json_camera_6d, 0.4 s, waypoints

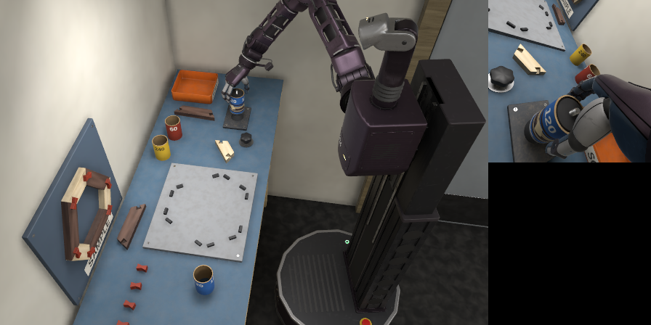R -25 -242 1575, 1 65 76, -84 42 -35, 67, tips 12 -1 104, 19 79 105, 5 80 106, -8 34 55, -18 33 50. Base. Camera 1165, 0 -64 -77
{"arm": {"position": [-0.025, -0.242, 1.575], "rotation": [0.547, 0.637, -0.543, -0.837, 0.422, -0.349], "gripper": 0.067, "thumb": [0.012, -0.001, 0.104], "index": [0.019, 0.079, 0.105], "middle": [0.005, 0.080, 0.106], "ring": [-0.008, 0.034, 0.055], "little": [-0.018, 0.033, 0.050]}, "base": [0.000, 0.000, 0.000]}

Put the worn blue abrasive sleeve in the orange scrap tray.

{"arm": {"position": [-0.024, -0.237, 1.580], "rotation": [0.544, 0.642, -0.540, -0.839, 0.421, -0.344], "gripper": 0.059, "thumb": [0.012, 0.004, 0.104], "index": [0.019, 0.075, 0.105], "middle": [0.005, 0.076, 0.106], "ring": [-0.008, 0.034, 0.055], "little": [-0.018, 0.033, 0.049]}, "base": [0.000, 0.000, 0.000]}
